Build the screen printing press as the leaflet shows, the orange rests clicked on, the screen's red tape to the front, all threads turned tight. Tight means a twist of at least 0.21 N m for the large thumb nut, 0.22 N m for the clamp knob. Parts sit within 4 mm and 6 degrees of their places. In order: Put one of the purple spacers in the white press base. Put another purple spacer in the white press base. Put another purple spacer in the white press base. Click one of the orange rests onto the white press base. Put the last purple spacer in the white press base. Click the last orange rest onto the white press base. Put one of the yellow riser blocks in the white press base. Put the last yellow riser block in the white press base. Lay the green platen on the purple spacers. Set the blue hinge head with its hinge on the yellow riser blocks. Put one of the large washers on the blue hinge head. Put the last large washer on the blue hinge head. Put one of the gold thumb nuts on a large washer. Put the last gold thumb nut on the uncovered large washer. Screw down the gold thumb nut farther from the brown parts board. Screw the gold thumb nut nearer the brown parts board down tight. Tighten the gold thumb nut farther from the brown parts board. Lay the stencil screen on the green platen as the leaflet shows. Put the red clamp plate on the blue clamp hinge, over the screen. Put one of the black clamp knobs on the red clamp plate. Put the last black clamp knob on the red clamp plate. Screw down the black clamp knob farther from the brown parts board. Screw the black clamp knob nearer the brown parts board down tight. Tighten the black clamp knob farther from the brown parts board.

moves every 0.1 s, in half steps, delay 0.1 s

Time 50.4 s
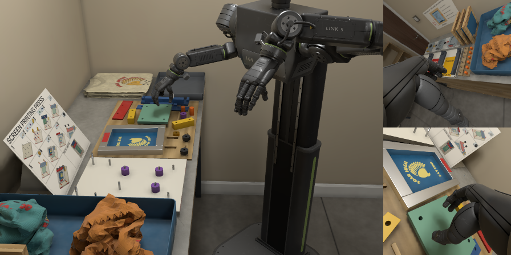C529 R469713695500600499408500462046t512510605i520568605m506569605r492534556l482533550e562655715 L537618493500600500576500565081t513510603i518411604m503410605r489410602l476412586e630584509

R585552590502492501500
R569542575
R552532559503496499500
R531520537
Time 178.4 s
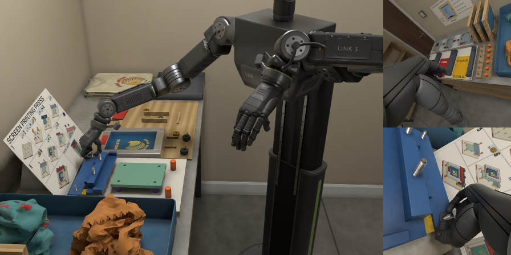C529 R401727604500600500424500435010t515523591i515553592m505538553r491535547l481535543e485663644 L532618453500600500576500565081t513510603i518411604m503410605r489410602l476412586e626581470

Rt499503499i500497499
R502496501t500500501i500499500
Rt500499500i500501500
R502494501t500498500i500502500
Rt500497499i500504500
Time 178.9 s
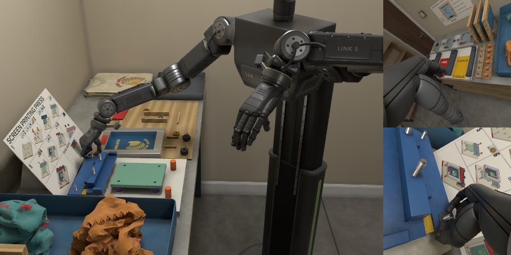C529 R401726604500600500424500435011t515522591i515554592m505538553r491535547l481535543e485662644 L532618453500600500576500565081t513510603i518411604m503410605r489410602l476412586e626581470

R502492501t499492500i499509500m500499504r500498502l500500502
R502476501t499491501i499511500m500498506r500499505l500498504
R502460501t499494499i499508499m500499506l501497504
R502446501m500500505r500500503l501499504
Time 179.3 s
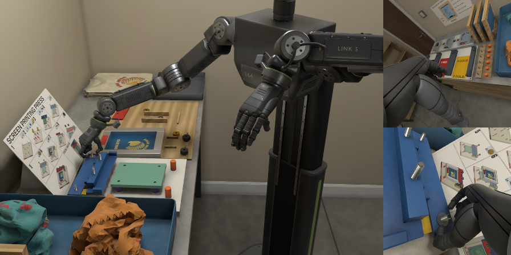C529 R401723604500600500424500435024t514513591i514565592m505536558r491534551l482533546e485662646 L532618453500600500576500565081t513510603i518411604m503410605r489410602l476412586e626581470

R503446499m500501504
R502460501r500500502l500500501
Rl500500501
Rr500500502l500500501
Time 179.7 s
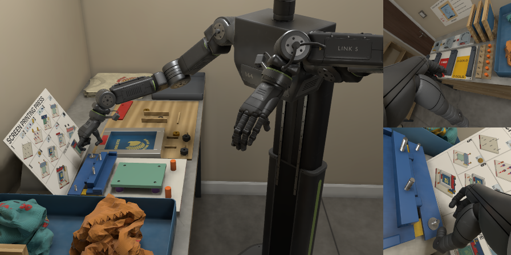C529 R401716604500600500424500435025t513513590i514566591m505537562r491534553l482533549e485660648 L532618454500600500576500565081t513510603i518411604m503410605r489410602l476412586e626581470

hold
Rr500500502
Rl501500501
B498499501
B493495503
